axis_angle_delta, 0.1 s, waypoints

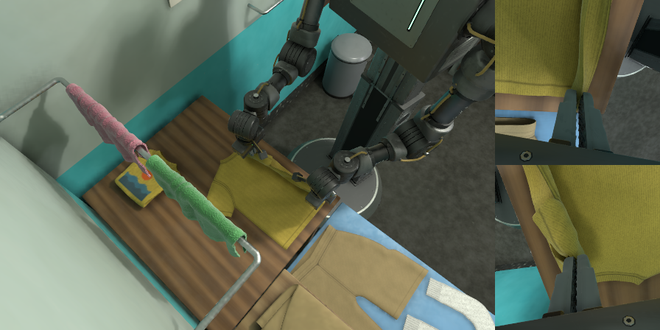R 460 -94 855, -17 -4 -99, 96 22 -17, 2. L 361 169 814, -23 -5 -97, -95 -21 24, 5. Base. Camera 793 385 1882, -25 -39 -89, -82 58 -2

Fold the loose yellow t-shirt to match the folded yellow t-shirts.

right position: 1.4 0.2 -1.4; rotation: -0.18 0.68 -0.71 0.7; gripper: 0.5
left position: 0.6 0.1 -0.8; rotation: 0.02 1.00 0.01 2.0; gripper: 0.7
base: 0.0 0.0 0.0
